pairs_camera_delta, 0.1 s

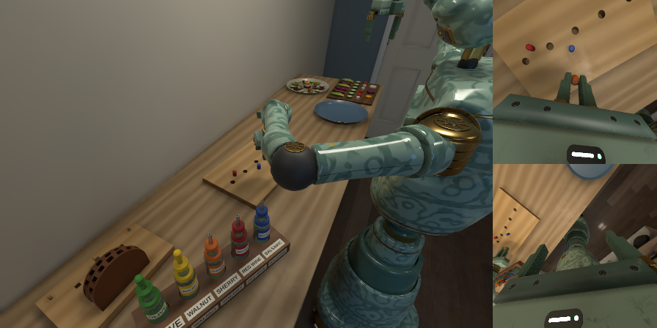R 500 -477 914, 2 79 61, 93 -23 27, 110. L 78 -30 890, -5 56 83, 98 -13 14, 15. Base. Camera 653, -2 -79 -61

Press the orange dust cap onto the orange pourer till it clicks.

R: position x=+0 y=+0 z=+0 rotation rx=+0.1 ry=+0.0 rz=+0.0 | L: position x=-22 y=+18 z=-48 rotation rx=-0.2 ry=+0.0 rz=+0.0 grip=-15 | base forward=+0 left=+0 turn_left=+0.0
